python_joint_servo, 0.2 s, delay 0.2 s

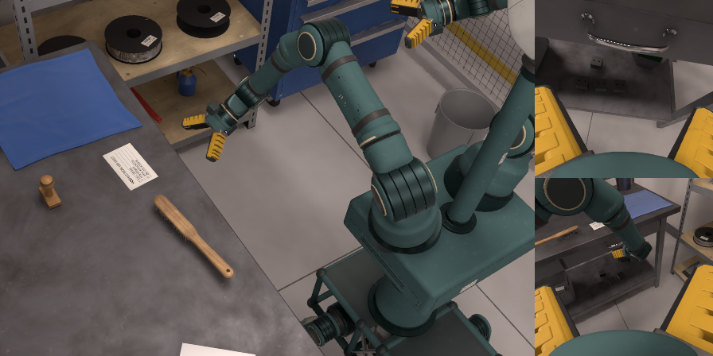R joints -5 -4 -7 138 75 48 49, 412 -74 448, 37 87 -32, 92 -39 2, 87. L joints -13 68 -32 90 113 -50 147, 580 362 86, 0 81 -59, 100 1 0, 87. Torso joints 118. Camera -467 1016 1483, 48 -42 -77, -55 -83 11
right.servo_j([-0.092, -0.070, -0.128, 2.414, 1.309, 0.832, 0.858])
right.gripper.move(0.087)
left.servo_j([-0.229, 1.191, -0.552, 1.578, 1.975, -0.880, 2.566])
left.gripper.move(0.087)
torso.move(0.118)

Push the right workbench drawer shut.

finish()
